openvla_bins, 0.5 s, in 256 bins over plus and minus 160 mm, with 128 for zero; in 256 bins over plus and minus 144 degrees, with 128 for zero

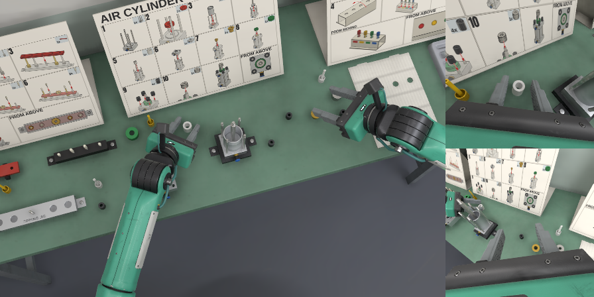R 232 -104 1270, -65 -31 69, 61 -76 23, 56. L -90 -56 1424, 34 -57 75, 92 39 -12, 40. Camera 1373, 0 -30 -95

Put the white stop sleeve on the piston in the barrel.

128 128 128 128 128 128 130 128 125 118 128 128 128 0
